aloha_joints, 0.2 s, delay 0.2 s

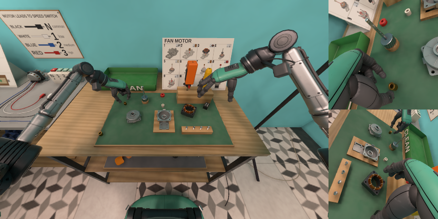R joints 52 47 -22 104 89 -94 -36, 485 -202 165, 0 0 -100, 26 97 0, 96, tips 15 -12 123, 21 106 124, 4 106 125, -13 107 122, -28 104 102. L joints 53 38 -30 80 72 -77 -39, 597 222 50, 1 1 -100, -55 84 0, 16, tips 15 -25 125, 15 -68 125, 6 -43 75, -10 -40 66, -21 -39 60. Torso joints 226. Base. Head 0 39. Camera 148 0 455, 68 0 -74, 0 -100 0
[0.922, 0.666, -0.524, 1.403, 1.264, -1.345, -0.677, 0.17, 0.015, -0.025, 0.125, 0.015, -0.068, 0.125, 0.006, -0.043, 0.075, -0.010, -0.040, 0.066, -0.021, -0.039, 0.060, 0.913, 0.828, -0.392, 1.813, 1.553, -1.639, -0.633, 1.00, 0.015, -0.012, 0.123, 0.021, 0.106, 0.124, 0.004, 0.106, 0.125, -0.013, 0.107, 0.122, -0.028, 0.104, 0.102, 0.226, 0.000, 0.000, 0.000, 0.002, 0.682]

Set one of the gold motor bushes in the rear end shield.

[0.889, 0.665, -0.526, 1.396, 1.259, -1.313, -0.699, 0.17, 0.016, -0.025, 0.125, 0.015, -0.068, 0.125, 0.006, -0.043, 0.074, -0.010, -0.040, 0.067, -0.021, -0.039, 0.060, 0.912, 0.828, -0.392, 1.813, 1.553, -1.639, -0.633, 1.00, 0.015, -0.012, 0.123, 0.021, 0.106, 0.124, 0.004, 0.106, 0.125, -0.013, 0.107, 0.122, -0.028, 0.104, 0.102, 0.226, 0.000, 0.000, 0.000, 0.001, 0.682]
